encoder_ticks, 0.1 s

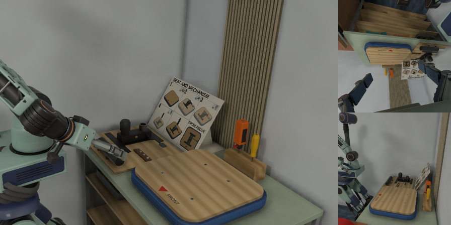R joints -2 -38 -96 135 16 53 60, 150 -268 1014, 77 14 -63, -26 96 -11, 138. Torso joints 326. Base. Camera -390 -1142 1563, 62 69 -37, 76 -65 6
2024,1621,961,3589,2227,2655,2736,138,326,0,0,2048

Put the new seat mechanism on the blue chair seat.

2022,1624,967,3595,2226,2650,2734,138,326,0,0,2048
